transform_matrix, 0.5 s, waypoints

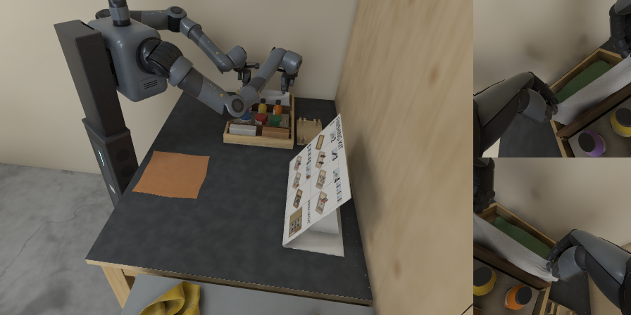R 652 -308 964, -2 2 -100, 82 58 0, 0, tips 18 44 121, 24 57 124, 6 54 123, -14 43 56. L 544 -154 967, 2 -3 -100, -82 -57 0, 0, tips 17 -43 121, 24 -57 124, 6 -55 123, -14 -43 57. Base. Camera -456 -1138 1679, 53 55 -64, 73 -69 1
right matrix: -0.576 0.817 -0.022 0.652 0.817 0.577 0.023 -0.308 0.032 -0.005 -0.999 0.964; gripper: 0.000; thumb: 0.018 0.044 0.121; index: 0.024 0.057 0.124; middle: 0.006 0.054 0.123; ring: -0.014 0.043 0.056
left matrix: 0.568 -0.823 0.023 0.544 -0.822 -0.568 -0.034 -0.154 0.041 0.001 -0.999 0.967; gripper: 0.000; thumb: 0.017 -0.043 0.121; index: 0.024 -0.057 0.124; middle: 0.006 -0.055 0.123; ring: -0.014 -0.043 0.057
base: 0.000 0.000 0.000

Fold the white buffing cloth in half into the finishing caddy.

right matrix: -0.584 0.811 -0.024 0.652 0.811 0.585 0.022 -0.308 0.032 -0.006 -0.999 0.964; thumb: 0.021 0.065 0.111; index: 0.023 0.045 0.119; middle: 0.006 0.044 0.118; ring: -0.013 0.043 0.056
left thumb: 0.020 -0.063 0.112; index: 0.023 -0.045 0.119; middle: 0.006 -0.046 0.119; ring: -0.013 -0.042 0.056
base: -0.001 0.000 0.001
